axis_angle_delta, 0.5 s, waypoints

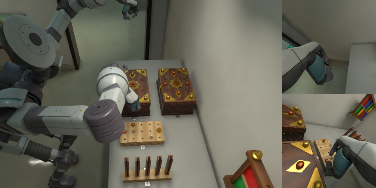R 599 -33 150, 0 0 -100, 68 -74 0, 13, tips 24 35 134, 26 82 135, 9 54 93. L 622 557 376, 0 0 -100, -77 -64 1, 10, tips 24 -37 133, 26 -79 135, 9 -54 93. Base. Camera 587 -807 1130, 6 66 -74, 100 -6 2

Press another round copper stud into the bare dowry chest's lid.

right position: 0.9 -5.4 -7.5; rotation: -0.01 -0.01 1.00 12.1; gripper: 1.3; thumb: 0.0 0.0 -0.1; index: 0.0 0.0 0.0; middle: 0.0 0.0 0.0
left position: 0.0 0.0 -0.1; rotation: 0.69 0.71 0.12 0.1; gripper: 1.0; thumb: 0.0 0.1 0.0; index: 0.0 0.0 0.0; middle: 0.0 0.0 0.0
base: 0.0 0.0 0.0
